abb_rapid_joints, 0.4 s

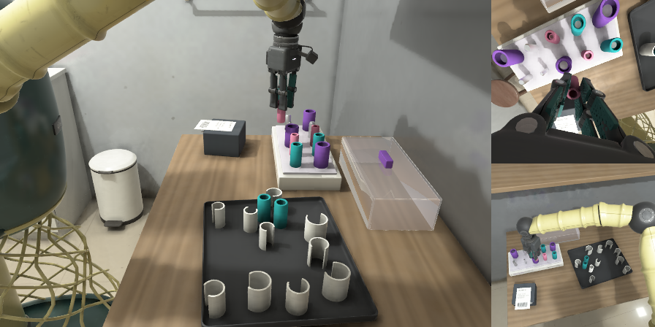R joints 122 13 59 90 124 71 -70, 756 78 188, -2 0 -100, -75 -66 1, 19. Torso joints 555. Base. Camera 488 -894 526, 15 87 -47, 99 -17 0
MoveAbsJ [122.1,13.4,58.8,89.7,124.2,71.1,-70.1], vmax, fine, tool0;
g_MoveTo 18.7;
Set_torso [554.5];
Set_base [0.0,0.0,0.0];

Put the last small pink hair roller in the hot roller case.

MoveAbsJ [117.5,6.8,60.7,78.9,123.9,73.0,-80.4], vmax, fine, tool0;
g_MoveTo 9.6;
